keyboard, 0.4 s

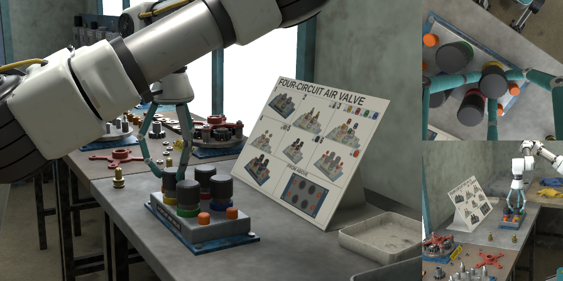R -76 331 1018, 0 100 0, -49 0 87, 39, tips 0 -25 198, 23 13 199, -23 13 199. Camera 433, 0 25 97, 100 0 0

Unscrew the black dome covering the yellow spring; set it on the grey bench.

> r1 s1 k1 q45 x15 index -1 1 1
